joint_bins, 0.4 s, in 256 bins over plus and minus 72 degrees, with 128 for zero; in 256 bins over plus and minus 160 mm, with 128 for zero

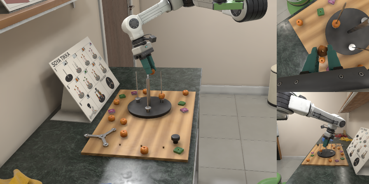R joints 56 93 -110 92 -68 83 -127, 730 -50 970, -37 14 -92, 37 93 0, 25. Torso joints 457. Base. Camera 475 1346 1494, 20 -89 -41, -98 -20 -6

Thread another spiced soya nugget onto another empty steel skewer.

105 133 135 115 133 141 117 60 128 128 128 128
